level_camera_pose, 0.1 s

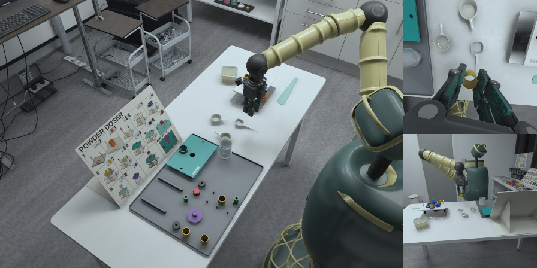R 207 1033 1068, -1 100 -1, 71 1 70, 25. Base. Camera 1185, -1 75 67, 100 1 0
R552758517499600499571501570025 B500500500

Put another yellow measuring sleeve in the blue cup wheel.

R556757530499600500572501570016
